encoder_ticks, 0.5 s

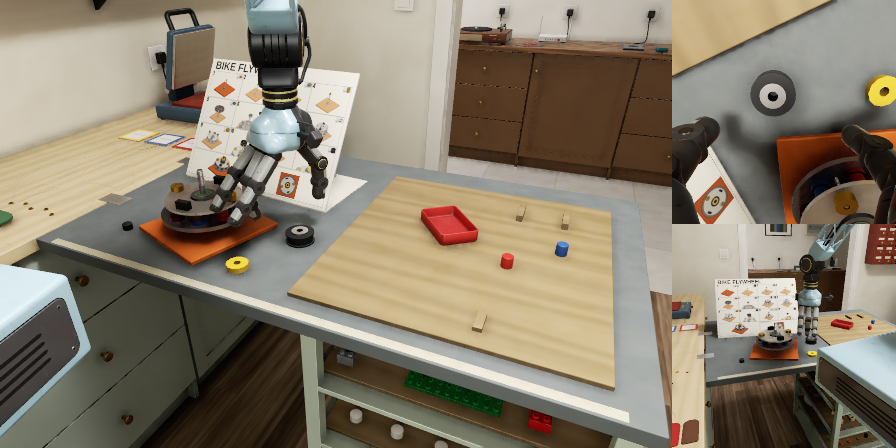R joints 32 43 31 108 -34 38 -125, 686 -90 87, -1 1 -100, -81 58 1, 117, tips 0 -74 176, 30 121 160, 0 66 178, -30 124 157. Torso joints 548. Camera -69 -413 474, 84 25 -48, 28 -96 -2
2410,2543,2396,3277,1666,2484,623,117,0,-74,176,30,121,160,0,66,178,-30,124,157,548

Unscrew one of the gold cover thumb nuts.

2379,2516,2407,3281,1697,2507,678,83,0,-59,176,30,125,157,0,45,175,-30,125,157,548
